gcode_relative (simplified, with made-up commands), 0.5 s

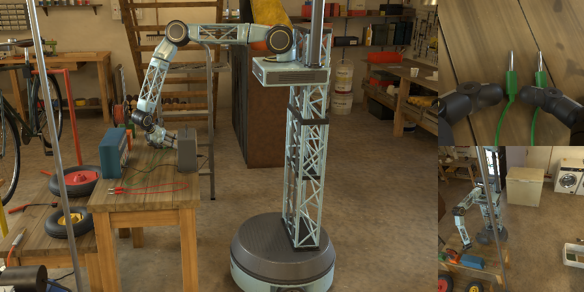R 664 -133 9, -34 -52 -79, -91 38 14, 18, tips 0 -22 157, 30 125 157, 0 20 160, -30 125 157. Base. Camera 488 2017 833, -6 -93 -36, -100 7 -2

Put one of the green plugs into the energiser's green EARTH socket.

G91 G1 X-0.2 Y0.7 Z-2.8 A0.0 B0.0 C0.0 S9.5
M100 (thumb) 0.0 4.1 0.4
M100 (middle) 0.0 -4.9 0.6
